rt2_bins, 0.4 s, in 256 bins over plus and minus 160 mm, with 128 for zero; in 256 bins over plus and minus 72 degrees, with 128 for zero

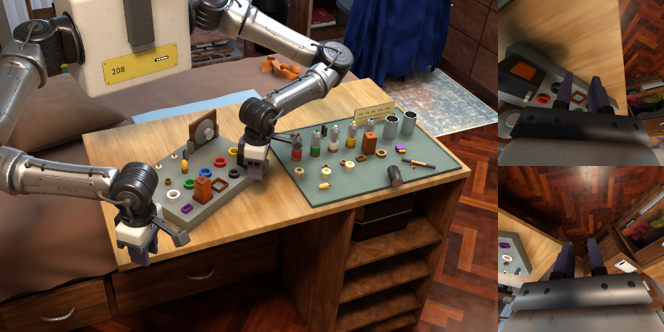R 581 -234 979, 0 0 -100, 60 -80 0, 25. L 392 167 892, 0 0 -100, 71 -71 0, 28. Base. Camera 1344 -492 1829, -65 43 -62, 54 84 1

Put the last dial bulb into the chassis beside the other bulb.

0 128 128 128 128 128 128 188 149 198 108 128 128 154 179 128 128 128
